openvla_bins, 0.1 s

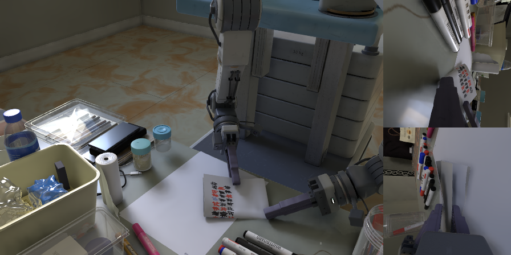R 103 129 805, 6 82 -57, -2 57 82, 17. L 169 183 735, -91 36 19, -41 -72 -56, 0. Camera 561, 0 -85 -53

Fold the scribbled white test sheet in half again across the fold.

129 126 127 128 128 128 57 128 128 128 128 128 128 0
